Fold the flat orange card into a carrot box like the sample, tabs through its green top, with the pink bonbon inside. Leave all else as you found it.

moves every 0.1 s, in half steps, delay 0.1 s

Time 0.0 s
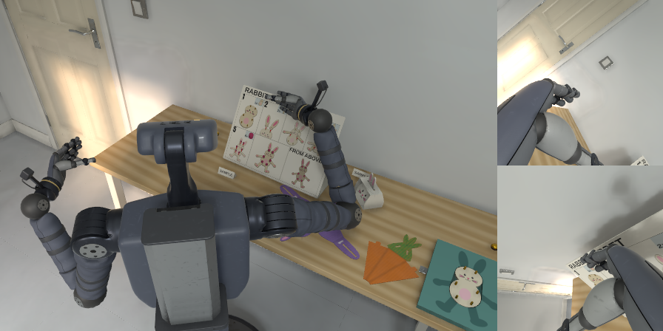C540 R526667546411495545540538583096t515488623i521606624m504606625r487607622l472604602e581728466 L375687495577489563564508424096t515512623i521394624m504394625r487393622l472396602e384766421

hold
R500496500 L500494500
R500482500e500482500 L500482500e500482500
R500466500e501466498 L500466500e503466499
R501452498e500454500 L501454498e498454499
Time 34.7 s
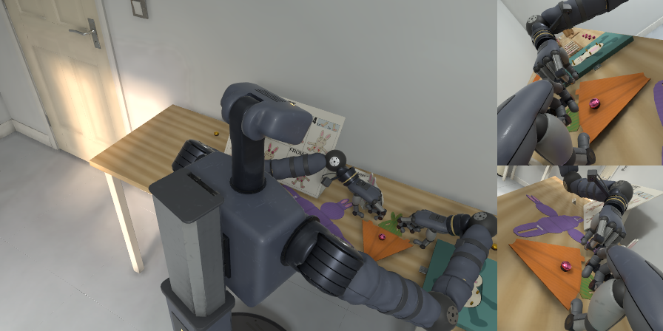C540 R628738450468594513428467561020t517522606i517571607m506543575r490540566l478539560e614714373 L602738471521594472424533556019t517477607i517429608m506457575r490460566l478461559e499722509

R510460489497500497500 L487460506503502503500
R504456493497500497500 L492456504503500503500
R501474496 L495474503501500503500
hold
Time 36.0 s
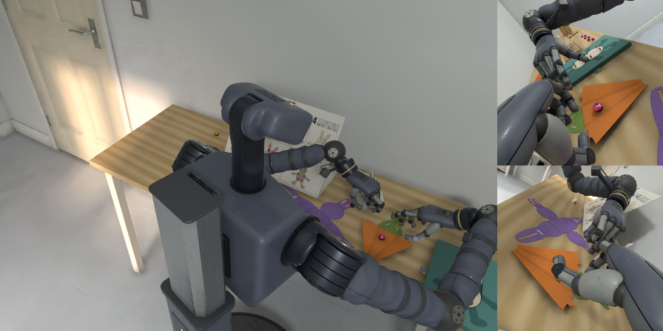C540 R629731448470595512428470562039t572580589i521635604m503632619r484604621l467574605e616711372 L599731472518595474424531557019t517477607i517429608m506457575r490460566l478461559e500718511

Rt495512489i503502498m500504496r500520487l498521490
Rt498496504i496483515m499478515r500502498l502503497
Rt494481513i491450528m499433519r501464517l502485509
Rt481467515i492420524m501404487r505417504l509446508
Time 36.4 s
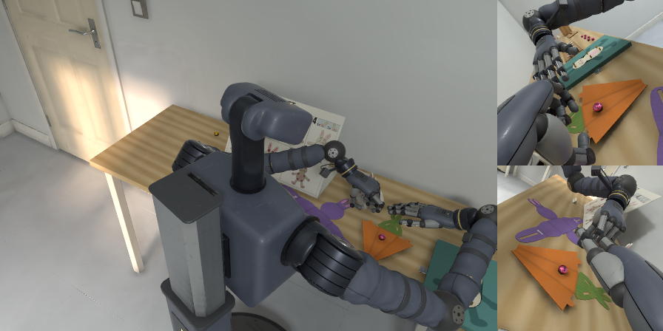C540 R629731448470595512428470562021t562598577i523632609m504637615r483638605l460615592e616711372 L599731472518595474424531557019t517477607i517429608m506457575r490460566l478461559e500718511

Rt469458505i496430510m503419459r507408464l516426482
Rt467461493m502460456r505440447l514441460
Rt478474493i500488498l510477462
Ri500494498m500497492l504497484
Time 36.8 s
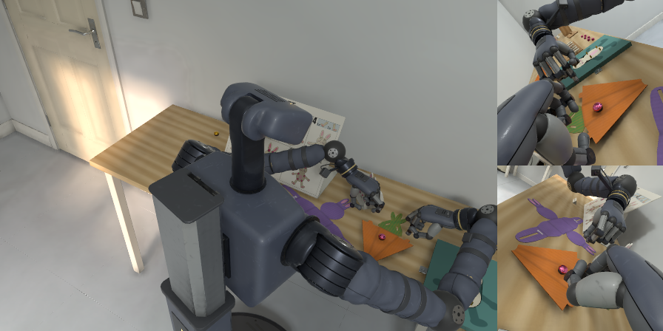C540 R629731448470595512428470562000t529552584i517554626m506544582r490540573l476539570e616711372 L599731472518595474424531557019t517477607i517429608m506457575r490460566l478461559e500718511

Rt496497498i501494498m500500494r500500496l501500495
Rt498498499l500500497 Lt500501501i500499502
Lt501505507i499493509
Rt499500499 Lt501516516i498481516
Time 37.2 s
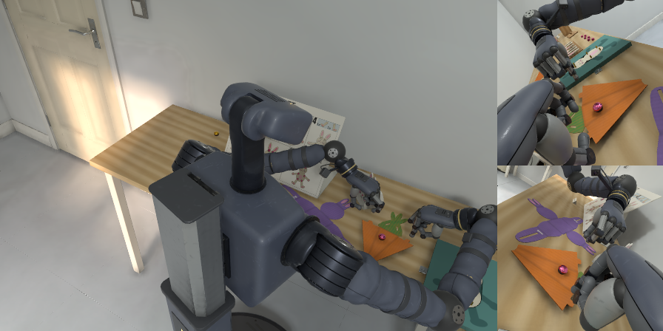C540 R629731448470595512428470562000t522544581i518547624m506544574r490540566l478539560e616711372 L599731472518595474424531557020t517478607i517428609m506457575r490460566l478461559e500718511

Lt500526516i498475514
Ri499502501 Lt500529509i500475506
Lt499518501
Lt498508499
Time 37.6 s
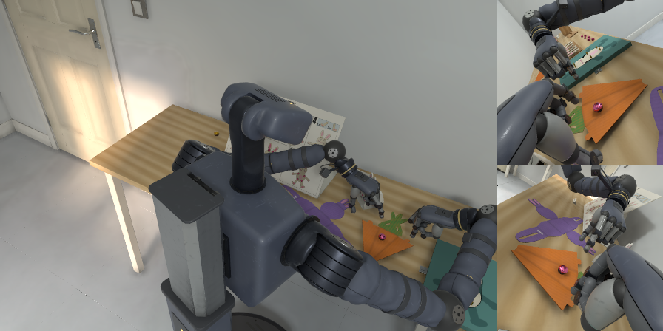C540 R629731448470595512428470562000t521544580i517547624m506544574r490540566l477539560e616711372 L599731472518595474424531557064t517507624i515398625m506457575r490460566l478461559e500718511

Lt498503499
hold
hold
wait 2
R499500508494512500500 L503498490506500500500
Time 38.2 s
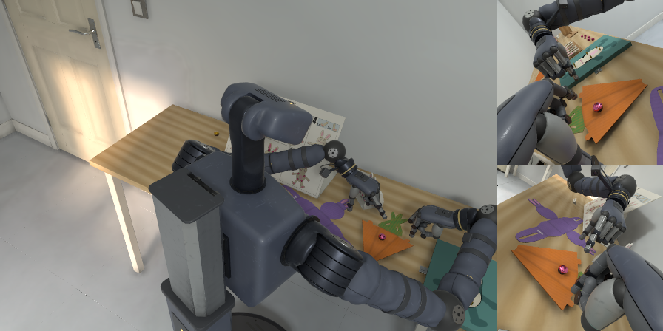C540 R629731449470595511428470563000t521544580i517548625m506544574r490540566l477539560e616711372 L600731472518595474424531557071t515512623i515395624m506457575r490460566l478461559e500718511

R497498516487526500500 L504498480511500499500
R496498518484532499500 L506498477513498498500
R494498517484532499500 L505498478513498498500
R494498519484530499500 L503498478513500500500
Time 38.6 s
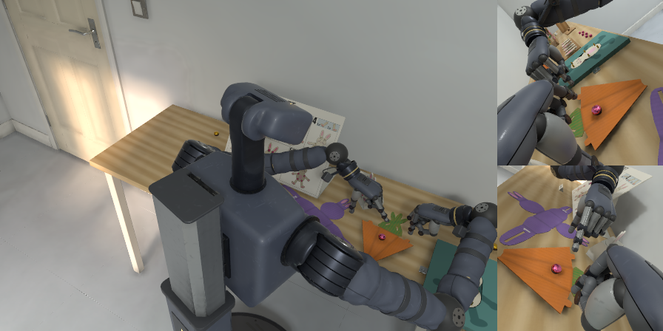C540 R629731452473596506444479580000t521544580i517548625m506544574r490540566l477539560e615712370 L601731468519597483424526559071t515512623i515395624m506457575r490460566l478461559e502717511

R496498518484530499500 L503500478513500500500e514488502
R498498518484532497500 L505498478513498498500
R496498518484532497500 L505498478515498499500
R494498517484532499500 L504498476515500501500
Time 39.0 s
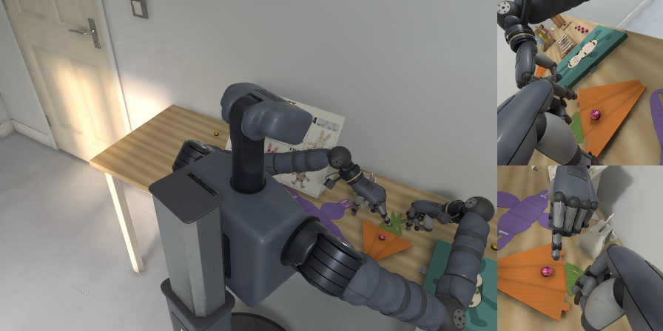C540 R628731456475597500464491593000t521544580i517548625m506544574r490540566l477539560e615711369 L602731463520598494423520561071t515512623i515395624m506457575r490460566l478461559e505715511

R496498518484532499500 L505498478513500500500
R498500520484532499500 L505498478513498498500
R496500520484532499500e505490504 L505498478513498498500
R496498518484530499500 L503498478513500500500
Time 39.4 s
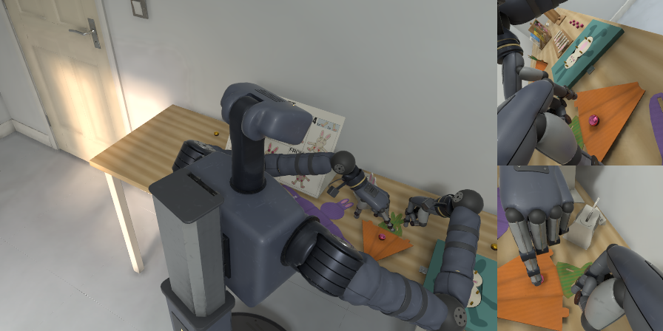C540 R627731459475597495485501599000t521544580i517548625m506544574r490540566l477539560e616710370 L603731460520598502423515562071t515512623i515395624m506457575r490460566l478461559e509714509

R496498518484530497500 L505498478513500500500
R496498520484532497500 L505500478513500500500
R496498520484532499500 L505500478513498498500
R496500518484532499500 L503500478513498498500
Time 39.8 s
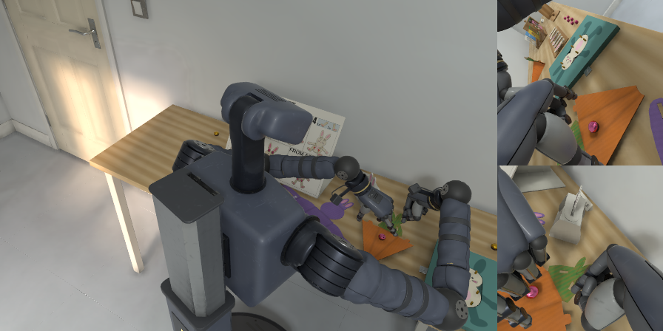C540 R627731463474596489508514599000t521544580i517548625m506544574r490540566l477539560e617708373 L604731455521597512423509563071t515512623i515395624m506457575r490460566l478461559e514712507

R496498518484532499500 L502500480513500498500
R497500516484530499500 L504502482513500500500
R497500516484530499500 L503502484513498500500
R497502516484532499500 L502504482513498500500
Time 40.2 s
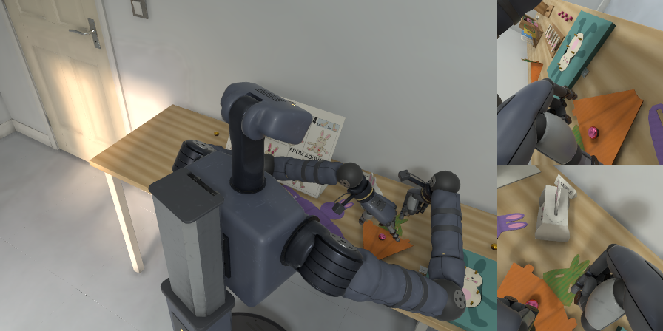C540 R626731467471594483533527590000t521544580i517548625m506544574r490540566l477539560e618707379 L605731451521595522422503562071t515512623i515395624m506457575r490460566l478461559e518711504

R499502515484532497500 L502508482513500500500
R498504512484530497500 L500518481
R498510512484530499500 L499526483
R499536516489520501500 L495534488
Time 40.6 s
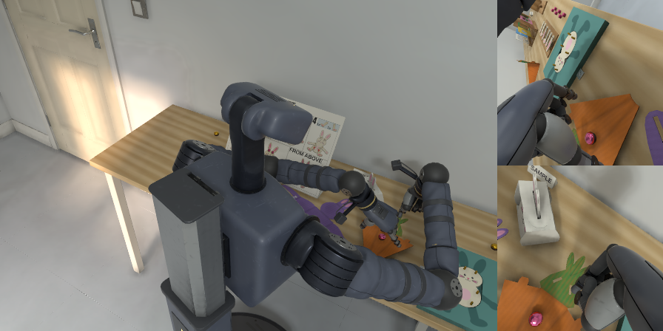C540 R626732470468592479553536577000t521544580i517548625m506544574r490540566l477539560e617706385 L605735448521594526422500563071t515512623i515395624m506457575r490460566l478461559e520712501

R501562521494510500500 L494538492
R499558515 L497534497
R501534504 L498526499
R500518500 L500518500
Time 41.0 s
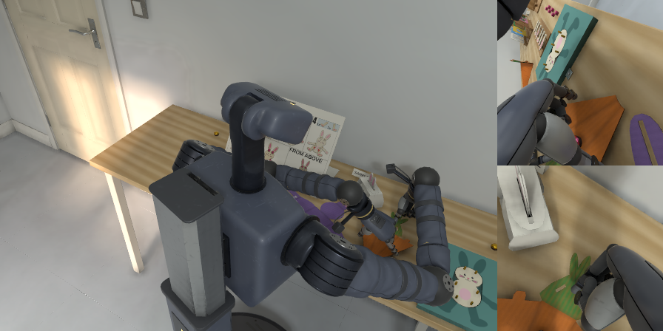C540 R626742472467592478554538575000t521544580i517548625m506544574r490540566l477539560e615709388 L604741447521594526422500563071t515512623i515395624m506457575r490460566l478461559e518715500

R500514500 L500514500
R500510500 L500510500
R498508499 L500506500t500495501i500504501
hold
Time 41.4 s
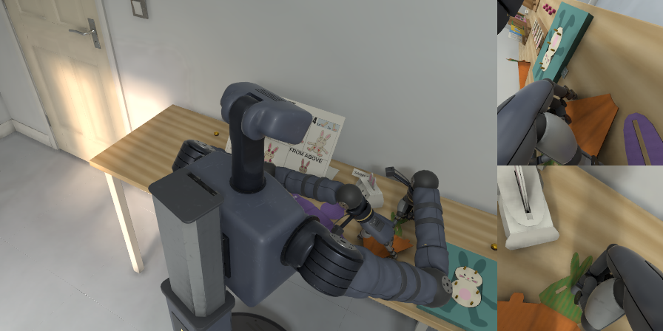C540 R626744472468592478554537575000t521544580i518546624m506544574r490540566l477539560e615710387 L604744447521594526422500563067t515509623i515397625m506457575r490460566l478461559e517716500

L500498500i500504501
L500492500t500497501
L500490500t499497501i499503501
L500492500
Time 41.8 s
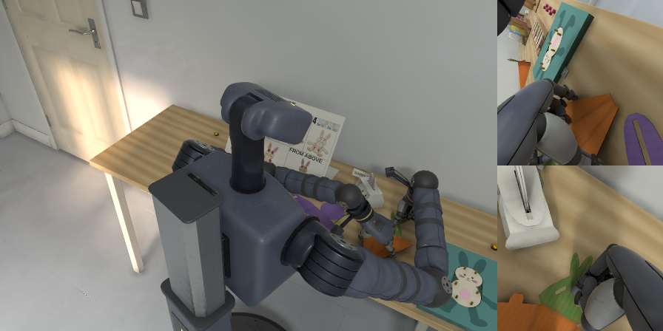C540 R626744472468592478554537575000t521544580i518545624m506544574r490540566l477539560e615710387 L604743447521594526422500563065t515508624i515398625m506457575r490460566l478461559e517716500

Ri499503501 Lt499497501
Ri499504501 Li500503501
Li500503501
Ri499503501 Lt500497501
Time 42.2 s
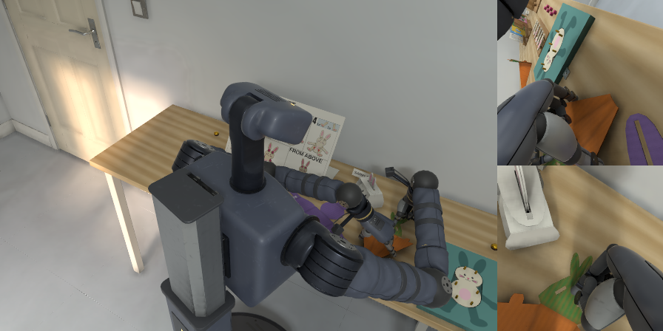C540 R626744472468592478554537575000t521544580i518546624m506544574r490540566l477539560e615710387 L604742447521594526422500563064t515507624i515399625m506457575r490460566l478461559e517716500

Lt500493502i500506502m500500498r500500499l500500499
Ri499504501 Lt500488502i500510502m500500497r500500497l501500497
Ri500503501 Lt500485502i501513503m500500497
Lt499484502i500513502m500500497r500500497
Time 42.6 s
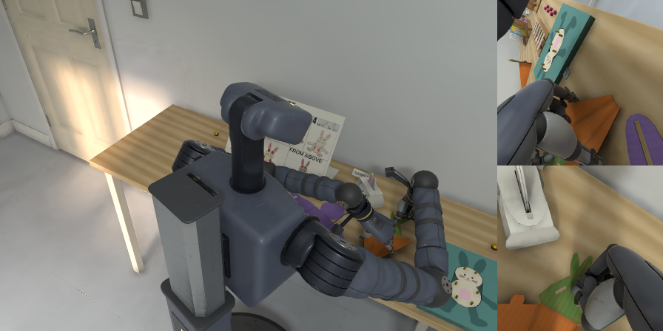C540 R626744472468592478554537575000t521544580i518546624m506544574r490540566l477539560e615710387 L604742447521594526422500563054t516500626i515405627m506457572r490460563l479461557e518716500

Ri499505502 Lt499489501i500510502m500500497r500500497l501499497
Ri499504502 Lt499494501i500506501m500500497
Ri499503501 Lt500497500i500501500m500500497r500500497
Ri499506501 Lt500499500m500500497r500500497l500500498
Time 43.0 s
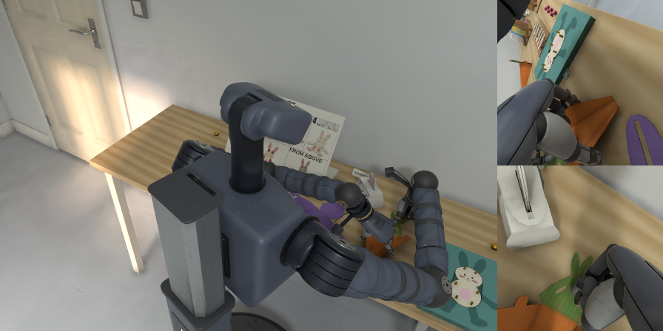C540 R626744472468592478554537575000t521544580i518545624m506544574r490540566l477539560e615710387 L604742446521594526422500563051t516499626i515409628m507457568r490460560l479460554e518716500

Lt500497500m500500497l500500498
Lt499497500i499499499m500500497r500499498
Li499498499m500499498l500499499
Ri499507502 L501500503t500491501i500504500
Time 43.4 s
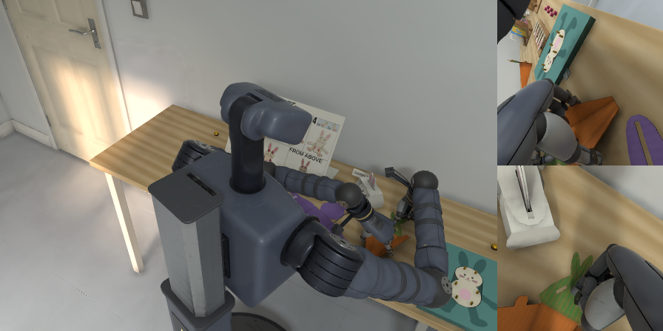C540 R626744472468592478554537575000t521544580i518545624m506544574r490540566l477539560e615710387 L604742446521594526422500563052t515500626i515409628m507456565r490460558l479460552e518716500

L501494503t500486501i500509501m500499499r499499499
Ri499508502 L501488503m500499499l500499499
L501488503r500499499
Ri498508502 L502490501i500502500m500500499r500499499
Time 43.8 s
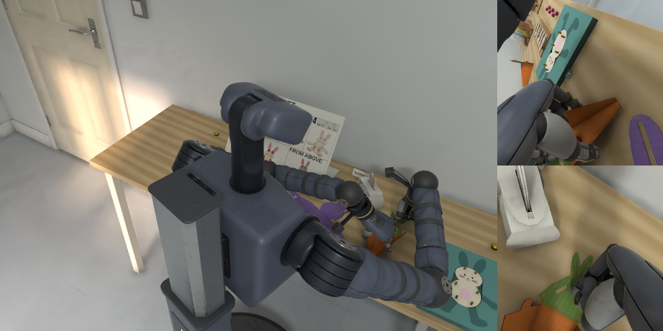C540 R626744472468592478554537575000t521544580i518545624m506544574r490540566l477539560e615710387 L604740447521594526422500563037t515489626i515419629m506455563r490459557l478459551e518715500

L500490500t500496500
Ri498509502 L500492500r500499499
Li500499499r500499499
Lt500497500i500500499
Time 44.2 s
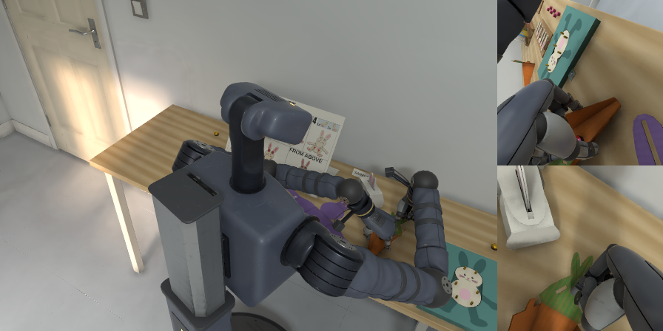C540 R626744472468592478554537575000t521544580i518545624m506544574r490540566l477539560e615710387 L604738447521594526422500563034t515487626i515421629m507455563r490458556l478458551e519714501

Ri498510503 Li500499499
Lt501476495i501519494
Ri498510503 Lt501482496i500512495
Ri498511503 Lt501482497i501514495
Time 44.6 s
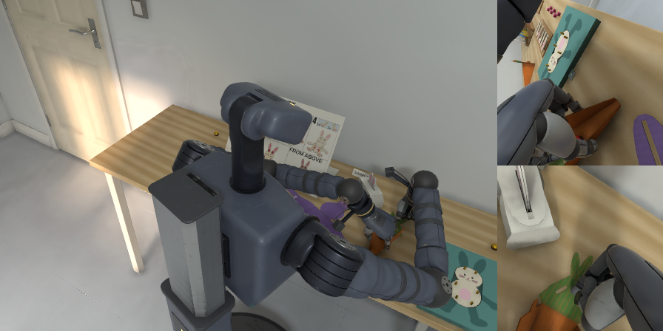C540 R626744472468592478554537575000t521544580i517546624m506544574r490540566l477539560e615710387 L604738447521594526422500563014t515474624i515433626m507455563r490457556l478458551e519714501

L500502500t501488499i501511498m500500501r500500501l500500501
Ri498511503 Lt501491500m500500503r500501502l500501502
Ri498512503 L500504500t501494500i501508499r500501503
L500504500i500505499m500501503r500501503l501501502
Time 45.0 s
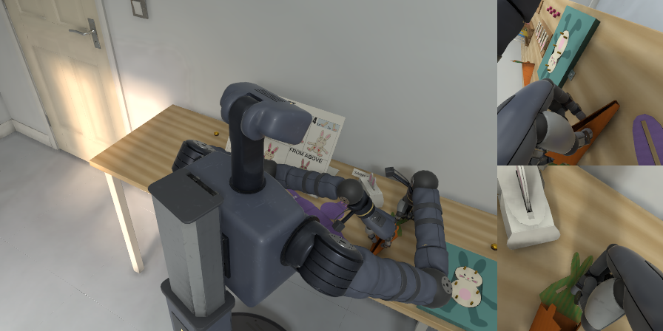C540 R626744472467592478554537575000t521544580i517546624m506544574r490540566l477539560e615710387 L604739447521594526422500563004t516466624i516440625m507455565r490458558l478459553e519714501

Ri498512503 L500506500t500496499m500501502
L500506500t500497499i500502499m500501502l501500502
Ri498513503 L501506503t500498499m500500502r500500502
L501504503i500501500m500500503l500501502
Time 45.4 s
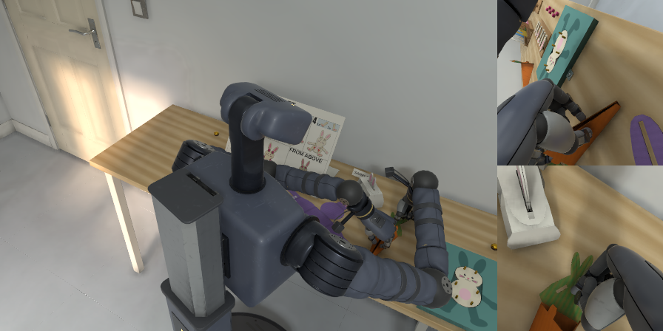C540 R625744472467592478554537575000t521544580i517547624m506544574r490540566l477539560e615710387 L604740447521594526422500563003t515466624i516440625m507457567r490459560l479460555e518715500

Lt500499500r500500502l500501502
Li500501500m500500503r500501502
Ri497513503 Lt500499500l500500502
Ri497514503 Li500501500m500500502r500500502
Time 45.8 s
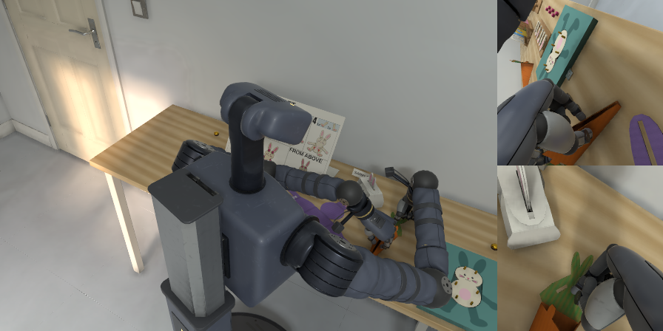C540 R625744472468592478554537575000t521544580i517547624m506544574r490540566l477539560e615710387 L604740447521594526422500563004t515467625i515439625m507457571r490460563l478461557e518715500

hold
Lr500500501
L503502503m499500501
Ll501500501
Lr500500501
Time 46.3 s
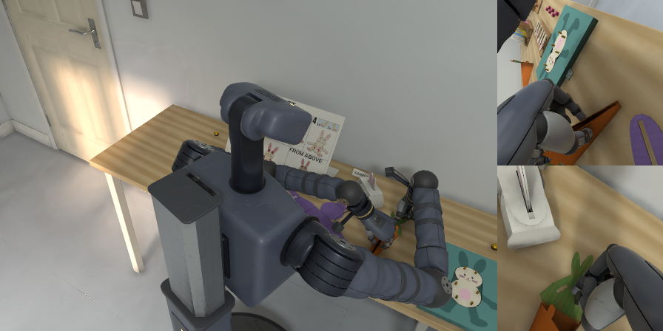C540 R625744472468592478554537575000t521544580i517547624m506544574r490540566l477539560e615710387 L604740447521594526422500563004t516467625i515438626m506457573r490459565l479460559e518715500

Ri497514503 Lm500500501
hold
R503506499i497515503
R503502499
R504496501 Lt500499500
R508488507
R515484518
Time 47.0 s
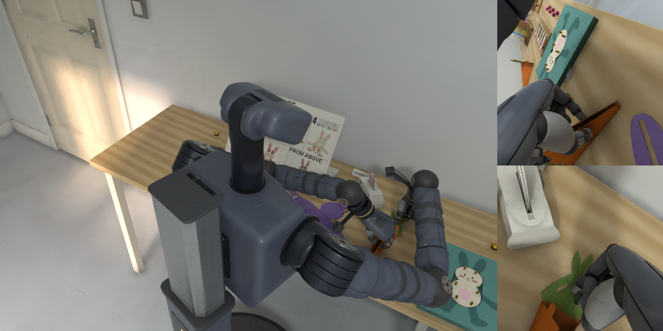C540 R626743472467592478554537575000t521544580i516553626m506544574r490540566l477539560e615709388 L604740447521594526422500563004t515467625i515438626m506457573r490459565l479460559e518715500

R528484536i500502500
R540488551i501493498
R543498554i501492498
R538506546
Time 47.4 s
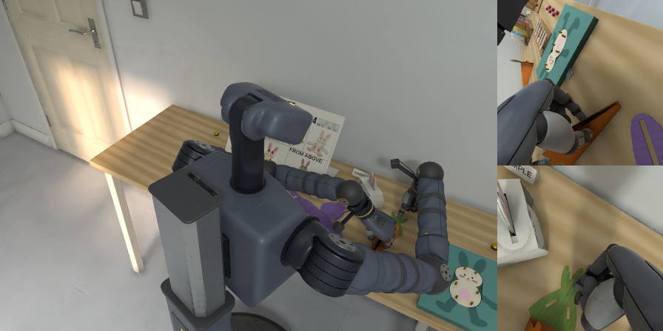C540 R633740480467592478554538575000t521544580i517550625m506544574r490540566l477539560e615704399 L604740447521594526422500563004t515467625i515439626m506457573r490459565l479460559e518715500

R524512529
R512516514
R503516503
R499514497
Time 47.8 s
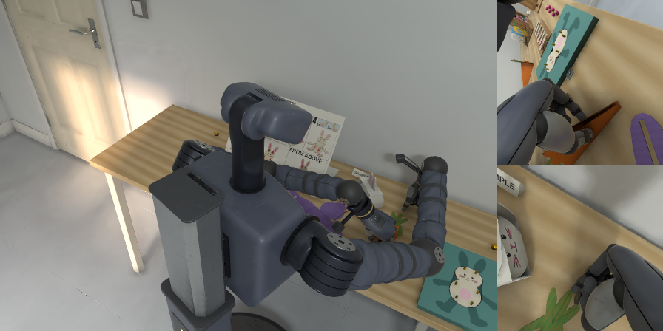C540 R637743486467592478554538575000t521544580i517548625m506544574r490540566l477539560e613703404 L604740447521594526422500563004t515467625i515439626m506457573r490459565l479460559e518715500

R497508495
R494502492
R492502491
R492500491
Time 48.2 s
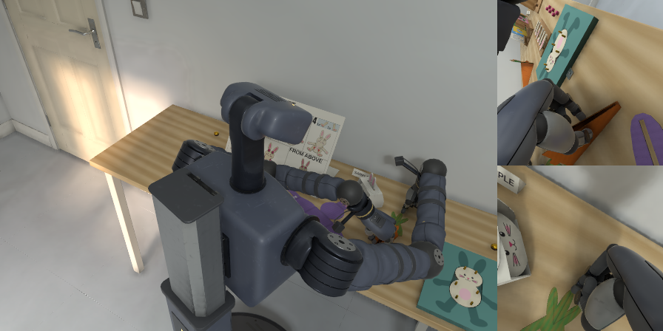C540 R636744485468592478554537575000t521544580i517548625m506544574r490540566l477539560e614704402 L604740447521594526422500563004t515467625i515439626m506457573r490459565l479460559e518715500

R494498494
R496494494500500500500i500498499
R497484495
R497472495
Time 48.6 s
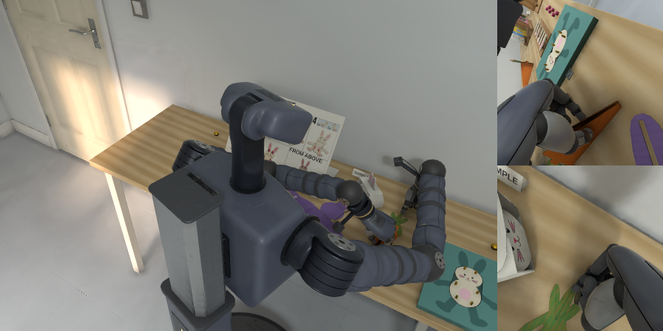C540 R635742484468592478554537575000t521544580i517551625m506544574r490540566l477539560e614704401 L604740447521594526422500563004t516467625i515439626m506457573r490459565l479460559e518715500

R494464494i500498500
R490460491i500497499
R488456486i500497499
R487456483i501494498
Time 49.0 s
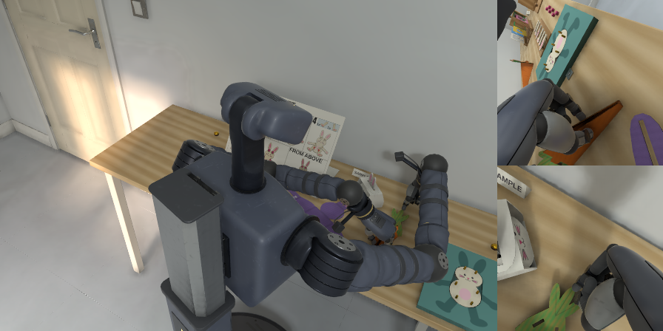C540 R634735482468592478555537575000t521544580i517550625m506544574r490540566l477539560e616702399 L604740447521594526422500563004t516467625i515439626m506457573r490459565l479460559e518715500

R485460482e511488485
R488472486e511490487
R497494497
R510514509i500499500
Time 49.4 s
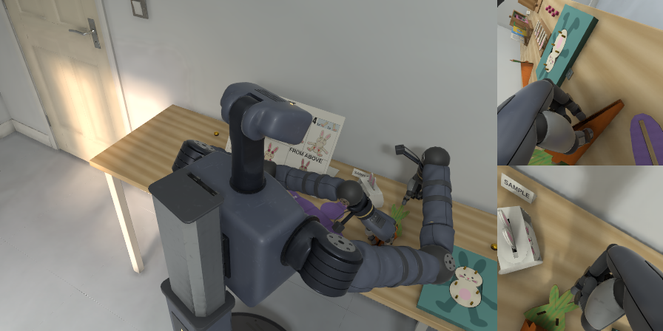C540 R632727479468592479555536575000t521544580i518546624m506544574r490540566l477539560e617700397 L604740447521594526422500563004t516467625i515439626m506457573r490459565l479460559e518715500

R518532523
R522544528
R524548531i500501500
R521546526i500502501
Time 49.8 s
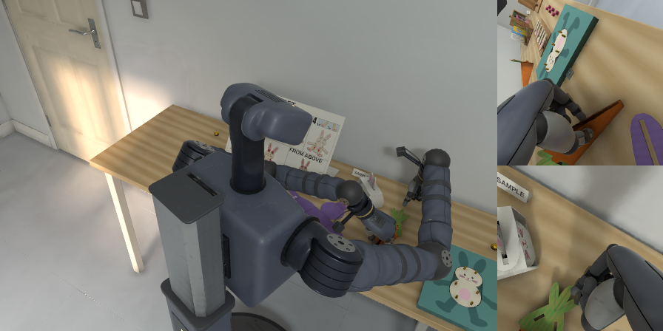C540 R635735484467592478554537575000t521544580i518545624m506544574r490540566l477539560e615701402 L604740447521594526422500563004t516467625i515439626m506457573r490459565l479460559e518715500

R510542514i500503501
R501534503
R499518497
hold
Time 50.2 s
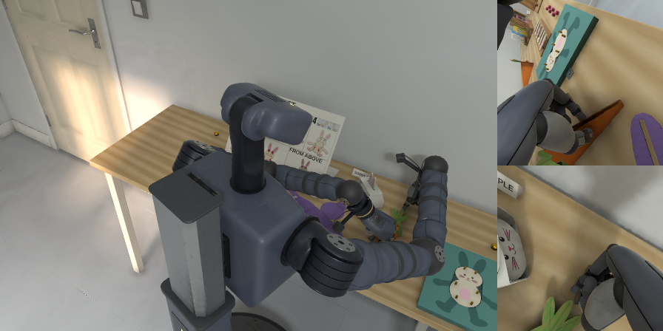C540 R637743486467592478554537575000t521544580i518548624m506544574r490540566l477539560e614703404 L604740447521594526422500563004t516467625i515439626m506457573r490459565l479460559e518715500

R500500500
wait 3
L498500499
L499500497
hold
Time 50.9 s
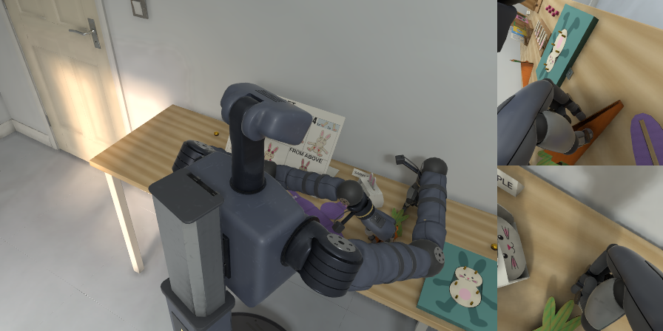C540 R637743486468592478554537575000t521544580i518548624m506544574r490540566l477539560e614703404 L604740447521594526422500563004t516467625i515438626m506457573r490459565l479460559e518715500

hold
R494500492
R488500484 L497500501
R485496481
